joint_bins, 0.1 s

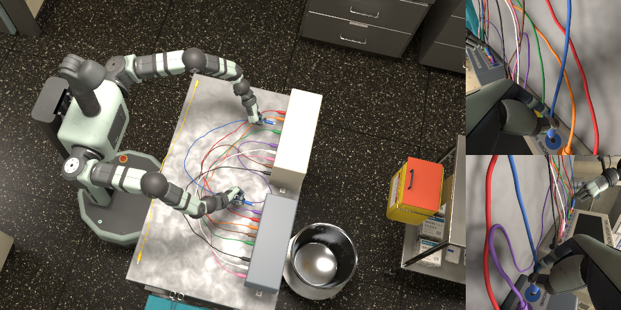R joints 111 1 1 80 -36 12 -97, 650 -80 59, 70 -3 -71, 4 100 0, 0, tips 13 31 104, 13 47 106, 6 37 58, -8 35 52. L joints 111 15 -18 73 -46 0 -108, 650 298 56, 70 22 -68, -6 97 25, 0, tips 12 -31 106, 14 -46 106, 5 -37 59, -8 -35 51. Torso joints 750. Base. Camera 720 -692 2026, -7 37 -92, 97 25 2

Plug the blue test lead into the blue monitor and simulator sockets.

125 127 129 122 129 126 130 0 128 128 128 128 128 128 128 128 128 128 128 128 124 129 130 120 128 124 130 0 128 128 128 128 128 128 128 128 128 128 128 128 128 128 128 128
